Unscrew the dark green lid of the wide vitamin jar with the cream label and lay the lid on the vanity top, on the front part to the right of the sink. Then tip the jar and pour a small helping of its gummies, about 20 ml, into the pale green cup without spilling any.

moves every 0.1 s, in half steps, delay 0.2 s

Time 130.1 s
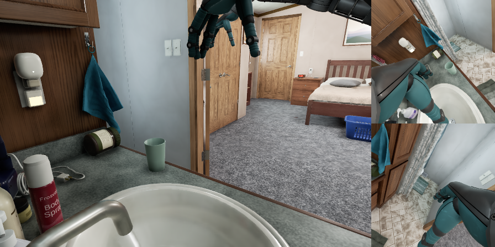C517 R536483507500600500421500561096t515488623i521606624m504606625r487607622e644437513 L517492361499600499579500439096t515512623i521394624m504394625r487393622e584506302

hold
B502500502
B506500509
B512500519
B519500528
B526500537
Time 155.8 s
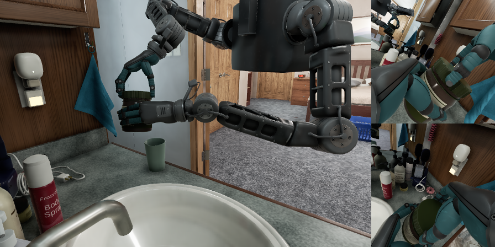C517 R458522417498597474400496492083t516498625i521595626m504597625r487592621e468443513 L458538413432536564573520566086t515501625i521398625m504403625r487401622e596550393

R503500503501458511500t498542496m502486499r501494501
R501498503501478504500
R501494503
hold
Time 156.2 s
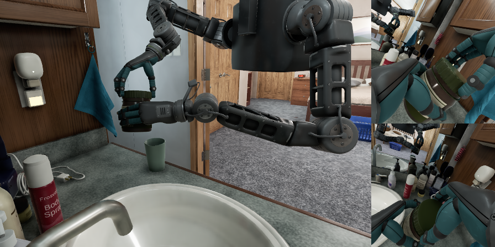C517 R459521418498597474412485454083t514499625i521595626m504598625r487593622e467442523 L458538412432536564573520566086t515501625i520398625m504402625r487401622e596550393

hold
Rt502542497
hold
hold
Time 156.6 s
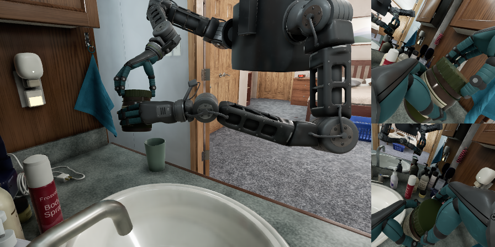C517 R459521418498597474413485453083t513499625i521595626m504598625r487593622e467441525 L458538412432536564573521566086t515501625i520398625m504402625r487401622e596550393

R501490504
R500480506
R494470513
R484466522503502499500
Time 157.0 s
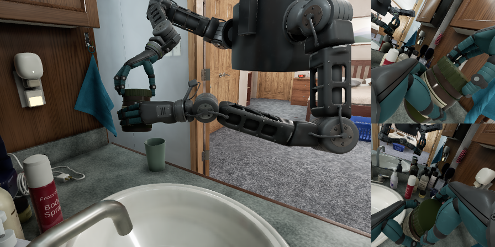C517 R459519418498596474413485453083t514499625i521595626m504598625r488593622e467441525 L458538412432536564573521566086t515501625i520398625m504402625r487401622e596550393

R462474534504504499500t503542497m500486500 L499502496
R440488544507506498500 L501506492500504500500
R421506550509506497500e503500537 L503510484497508501500
R417520551511508497500e502504528 L504516474495510503500i501515503m500514500
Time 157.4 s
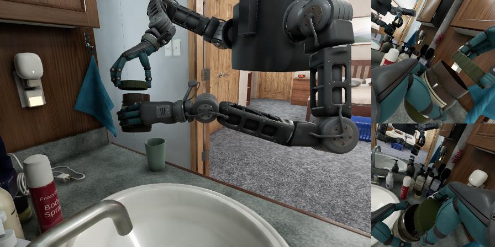C517 R453514424498597476412487454083t514498625i521595626m504597625r488593622e468438531 L458539412432536564573520566086t515501625i520397625m504402625r487401622e596550392

R427542544513508500500e494516511 L505522464493514502500
R445564535511508499500e489526496 L507526458491516501500
R464586520511506499500e479550487 L506526454491518503500
R478602510509506499500e474568481 L506528454491518503500
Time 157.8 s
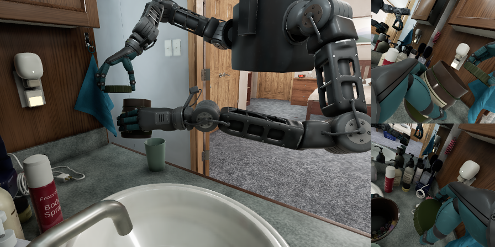C517 R438520434498599484410492458083t515498625i521595626m504597625r487593622e468439536 L459542407438537569578524558085t516500625i521398625m504402626r487401622e596544379

R486612506509506499500 L506524456491514501500
R488612505509506499500 L506518462493510502500
R491612503509506499500 L505514477496508501500
R493614502508506501500e487580469 L503510484t500455495r501508501
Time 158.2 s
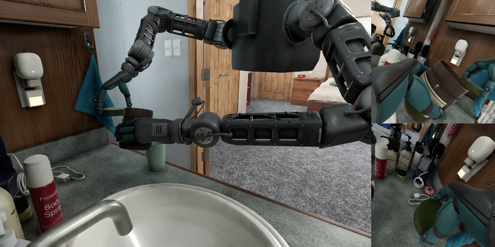C517 R433542436499600491408496462083t515498625i521595626m504597625r487593622e463451533 L461547398445541573583529547085t516500625i521398625m504402626r487401622e594526355

R498612499506504500500e490588472 L502504494498504499500
R499612502506504500500e496578467
R498598499506504500500
R499584497504504499500
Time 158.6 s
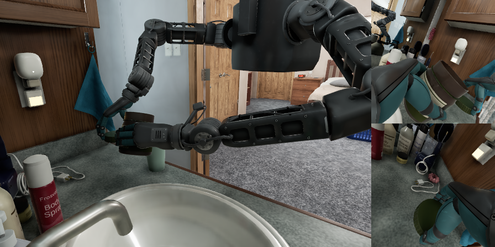C517 R432565437500600497406499465083t515498625i521595626m504597625r487593622e461467525 L462549395447542574585530544085t515500625i521398625m504402626r488401622e590515348

R500562500
R500544500
R498524499
R498514499
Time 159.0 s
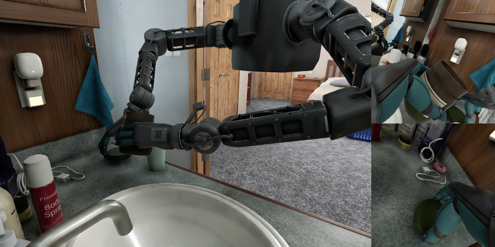C517 R432582437500600500406500467083t515498625i521595626m504597625r487593622e461478519 L462549395447542574585530544085t515500625i521398625m504402626r488401622e590514347

hold
R500502500
hold
hold
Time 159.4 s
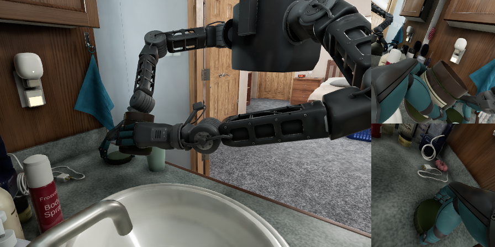C517 R432584437500600500406500467083t515498625i521595626m504597625r487593622e462480518 L461549395447542574585530544085t515500625i521398625m504402626r488401622e590514347

R500502500t501521501i499488501m501493500r500497500 L500500500497498503500
R500504500t501500500i500499500m500499500r500500501 L500500500492500504500
Rt500498500i500502500m500502500r500502500 L501502504484500505500
Rt499497500i500504500m500504500r500505500 L499502502476500509500
Rt499493499i500510499m500509500r500512500 L503506505472500510500
